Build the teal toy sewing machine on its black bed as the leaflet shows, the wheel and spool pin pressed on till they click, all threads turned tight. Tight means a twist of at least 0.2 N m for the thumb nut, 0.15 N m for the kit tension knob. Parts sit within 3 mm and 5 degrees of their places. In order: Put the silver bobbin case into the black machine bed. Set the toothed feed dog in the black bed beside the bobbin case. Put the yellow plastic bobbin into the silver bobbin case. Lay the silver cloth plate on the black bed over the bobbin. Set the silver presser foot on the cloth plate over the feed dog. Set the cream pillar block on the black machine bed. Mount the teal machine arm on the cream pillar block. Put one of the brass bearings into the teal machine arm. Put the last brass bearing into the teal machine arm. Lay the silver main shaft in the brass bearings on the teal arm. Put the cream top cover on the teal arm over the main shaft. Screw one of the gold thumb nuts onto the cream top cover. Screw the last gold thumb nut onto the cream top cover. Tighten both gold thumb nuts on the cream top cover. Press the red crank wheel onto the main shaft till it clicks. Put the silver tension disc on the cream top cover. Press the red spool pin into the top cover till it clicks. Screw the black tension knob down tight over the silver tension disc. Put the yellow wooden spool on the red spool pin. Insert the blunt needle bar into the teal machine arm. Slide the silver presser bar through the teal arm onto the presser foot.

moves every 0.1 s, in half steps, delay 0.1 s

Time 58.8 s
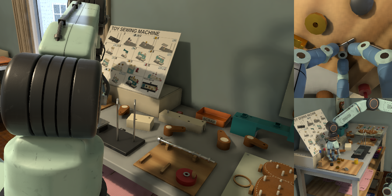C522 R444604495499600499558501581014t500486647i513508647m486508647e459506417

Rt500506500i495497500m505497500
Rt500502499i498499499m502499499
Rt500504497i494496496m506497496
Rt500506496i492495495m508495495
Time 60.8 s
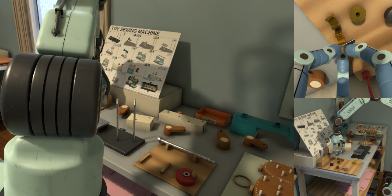C522 R447592478500600500490500599009t500488647i511507647m489507646e462485408

R514488405497402500500
R517490405497402500500
R516490403496400501500
R516490403496400501500
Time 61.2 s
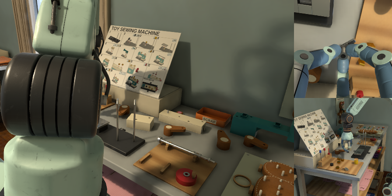C522 R450590460500600499432500573009t500488647i511507647m489507646e465469398

R513494413497404503500
R512504427497412503500
R508518454498432501500
R505528481497460500500
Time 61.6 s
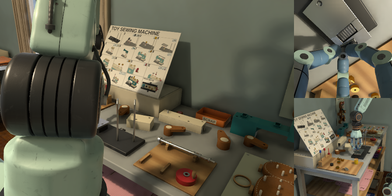C522 R452591445499600499402499519009t500488647i511507647m489507646e467462391

R502522496497482500500
hold
hold
Rm506495497
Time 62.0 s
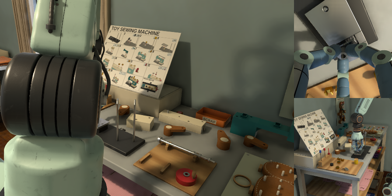C522 R453594444499600497401500511009t500488647i511507647m489507646e467464392

hold
R500504500
R499508498
R500512500
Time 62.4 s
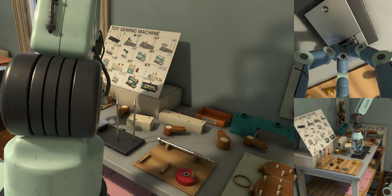C522 R453595444499600497401500511009t500488647i510507646m488506647e467464393

R500512500i495495497m507496496
hold
hold
Ri494496497m506497498
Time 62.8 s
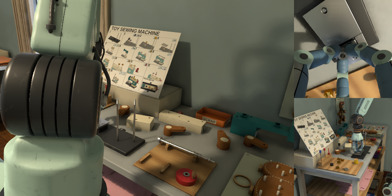C522 R453596444499600498401500511009t500488647i511506646m489506646e467465393

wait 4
R499504498
hold
R500504497
R503506497
